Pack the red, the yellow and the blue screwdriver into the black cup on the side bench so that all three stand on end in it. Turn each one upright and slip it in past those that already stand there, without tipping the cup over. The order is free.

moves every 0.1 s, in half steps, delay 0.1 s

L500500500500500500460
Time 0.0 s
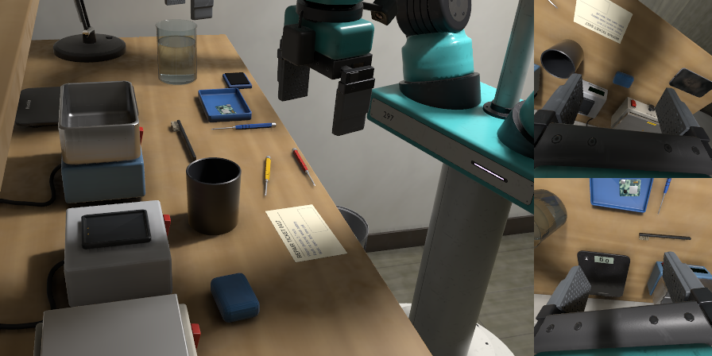C531 R471579527500600500554500416094 L522576411500600501555500417094

R498500506 L497502515500500500460
R496500514 L493506536500498500460
R494500527 L487510563497494501460
R492500541 L484516583496486502460
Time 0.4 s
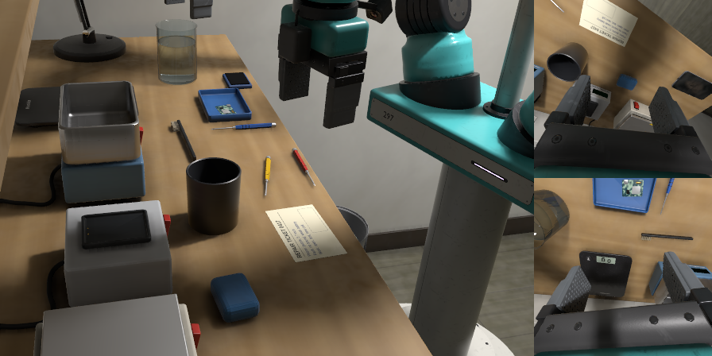C531 R471579529500600500554500416094 L521577416500600500556500417072

R492500541 L482520596495480504463
R494500527 L482522596492476504500
R496500517 L483524594491472506500
L484526593491470506500
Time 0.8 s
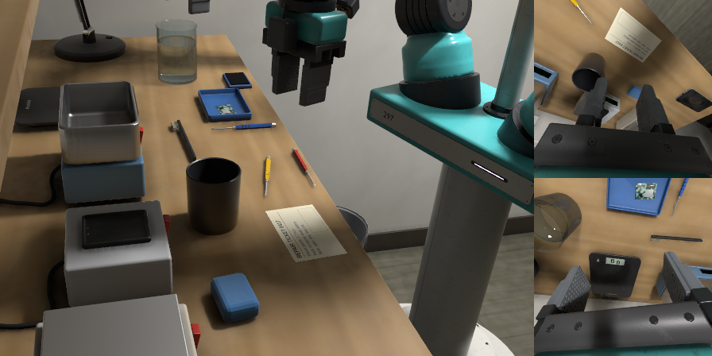C531 R469579536500600500554500416094 L517581437498600495569497427036

L484530593491470506500
L485532588492470504500
L485534584492470504500
L487538582491468506500
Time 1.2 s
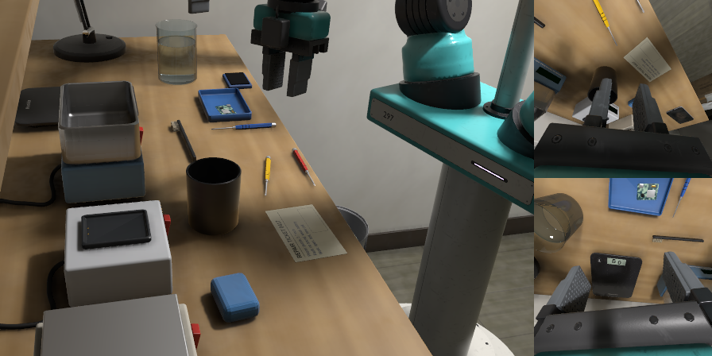C531 R469579536500600500554500416094 L514588456497599487584496445030

L488540576491468506500
L489542572491468506500
L490544563491466506500
L493548555490466508500
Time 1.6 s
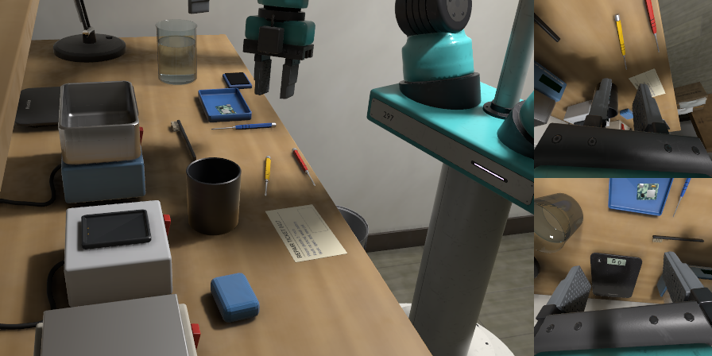C531 R469579536500600500554500416094 L511597473497598479595496468030

L494550542490466508500
L495552533491464506500
L497550519492470504500
L498548506495482504500
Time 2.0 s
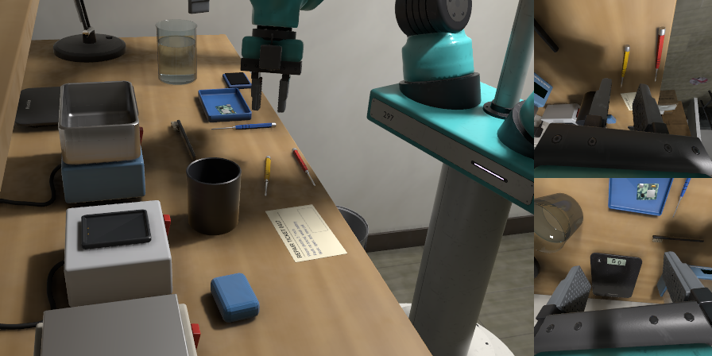C531 R469579536500600500554500416094 L509608481499596471600499493030

L499534497498492503500
L499514497
L500502500500500500500
hold
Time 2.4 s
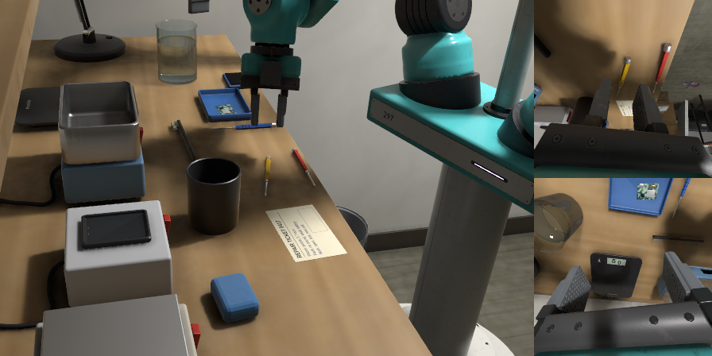C531 R469579536500600500554500416094 L509614481500595469600500499030

hold
L501504496496500499500
L502510489488500500500
L504516483478502500500
L504520483470502502500
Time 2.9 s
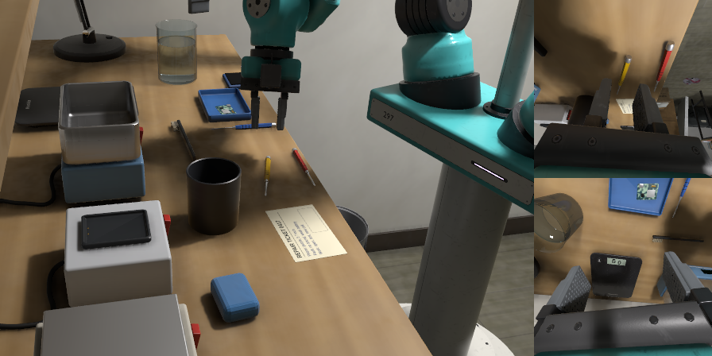C531 R469579536500600500554500416094 L510615480500593463600500499030

L503526485466502501500
L503532488463504502500
L501532491472504503500
L500532493
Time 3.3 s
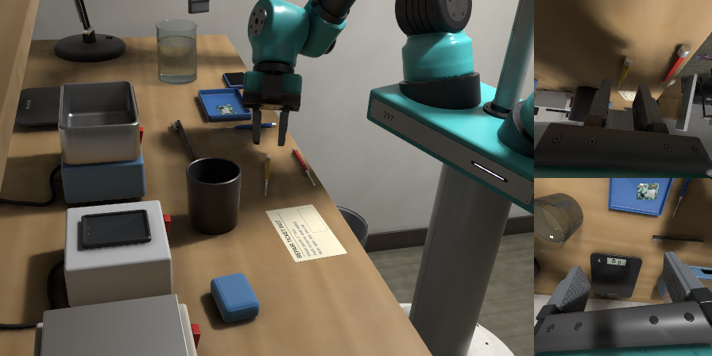C531 R469579536500600500554500416094 L511621477498581441600500497030

L499524494496500499500
L499512497
L500502500
hold
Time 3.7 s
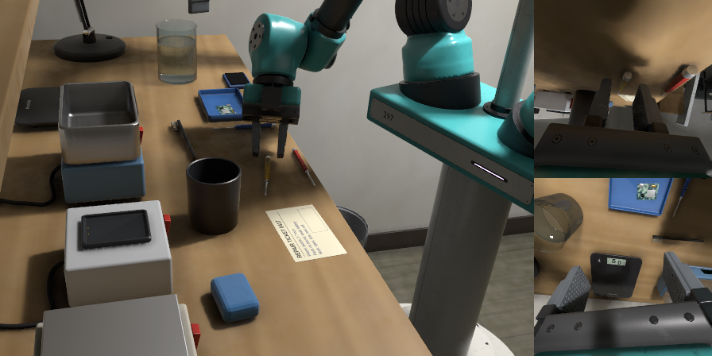C531 R469579536500600500554500416094 L510625476498579438600500496030

hold
L500502500
L500506500
L500510500
L500512500
L500512500
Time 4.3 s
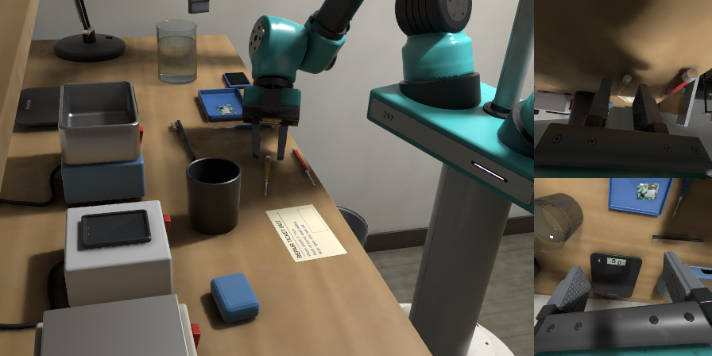C531 R469579536500600500554500416094 L510626476498579438600500496030

L500510500
L500500500
hold
hold
hold
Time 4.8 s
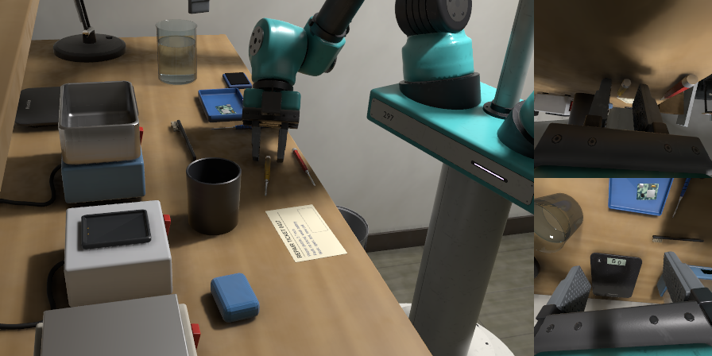C531 R469579536500600500554500416094 L511627476498579438600500496030

hold
hold
L500500500500500500470
hold
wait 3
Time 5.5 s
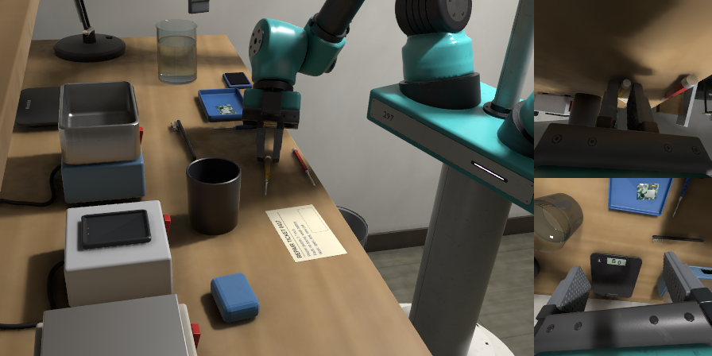C531 R469579536500600500554500416094 L511627476498579438600500496011

hold
hold
hold
L500486500
L498468499502500501500
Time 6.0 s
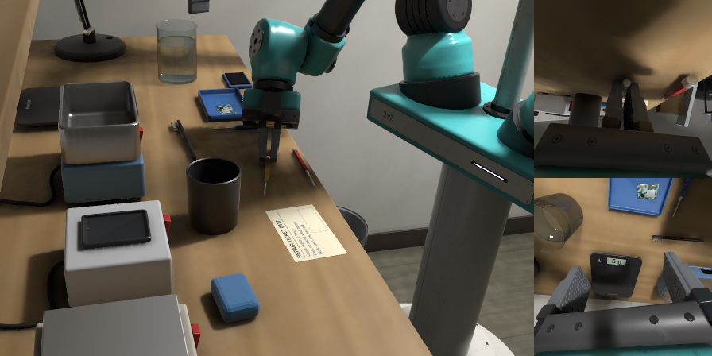C531 R469579536500600500554500416094 L511627476498579438600500496007

L497446493511496505500
L497434486519490508500
L497436483525486509500
L495446482529486510500
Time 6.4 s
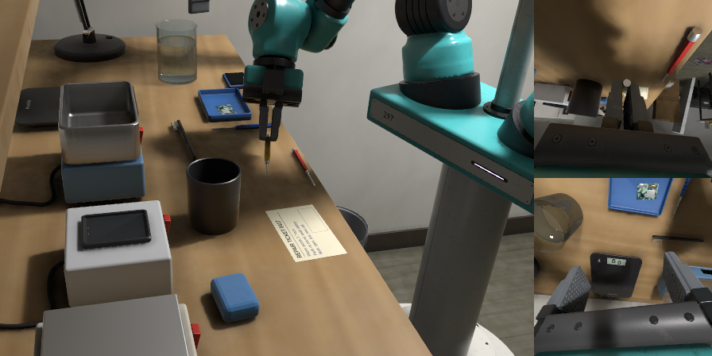C531 R469579536500600500554500416094 L510615474497584446600504501007

L493450481531484511500
L492452480531484511500
L491452477531486511500
L490452475531486511500
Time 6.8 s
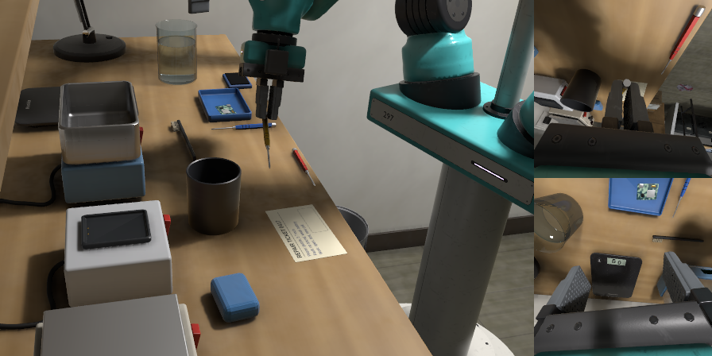C531 R469579536500600500554500416094 L508604470494594467598511515007

L488454475531484511500
L488456475531484511500
L489458473531486511500
L489460473531486511500
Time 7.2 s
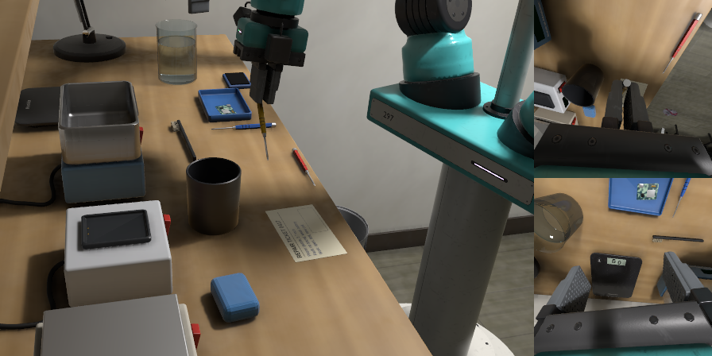C531 R469579536500600500554500416094 L506594464488599488595515529007

L487462472532484509500
L487462472531484511500
L484466473531486511500
L483470475531486511500
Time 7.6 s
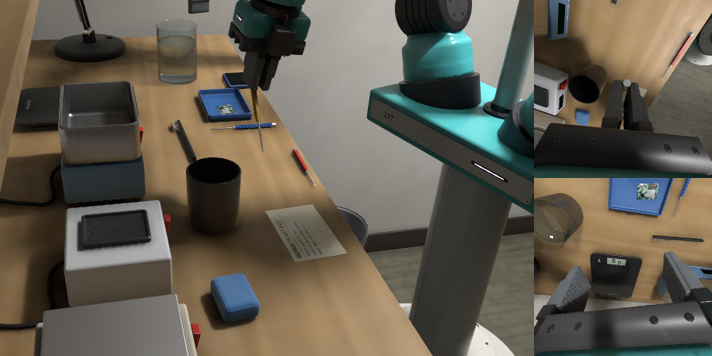C531 R469579536500600500554500416094 L503586458480597510589514543007

L484472473531486511500
L486472474531486511500
L485476476531484511500
L485480476531484511500
